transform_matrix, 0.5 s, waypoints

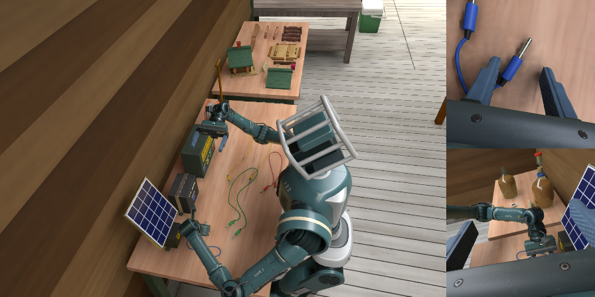R 463 -69 394, 5 99 -16, 100 -5 0, 110. L 489 88 16, 0 -53 -85, -100 0 0, 48. Base. Camera 77 821 1298, 24 -68 -69, -96 -25 -9
right matrix: 0.007 0.999 0.053 0.463 0.155 -0.054 0.986 -0.069 0.988 0.001 -0.155 0.394; gripper: 0.110
left matrix: -0.003 -1.000 0.004 0.489 -0.848 0.000 -0.529 0.088 0.529 -0.004 -0.848 0.016; gripper: 0.048
base: 0.000 0.000 0.000

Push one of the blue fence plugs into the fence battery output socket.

left matrix: -0.001 -1.000 -0.009 0.489 -0.849 0.006 -0.528 0.088 0.528 0.007 -0.849 0.013; gripper: 0.008
